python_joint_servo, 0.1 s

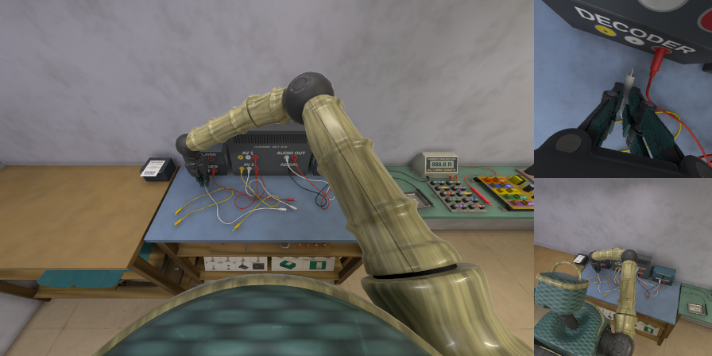R joints 107 -10 56 78 -70 -58 80, 725 302 50, 12 0 -99, 0 -100 0, 11. Torso joints 582. Base. Head 0 46. Camera 131 0 682, 70 0 -72, 0 -100 0
arm.servo_j([1.864, -0.176, 0.981, 1.363, -1.230, -1.017, 1.389])
arm.gripper.move(0.011)
torso.move(0.582)
base.move(0.000, 0.000, 0.000)
head.move(-0.003, 0.801)

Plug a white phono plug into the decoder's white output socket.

arm.servo_j([1.860, -0.180, 0.982, 1.348, -1.226, -1.021, 1.379])
arm.gripper.move(0.000)
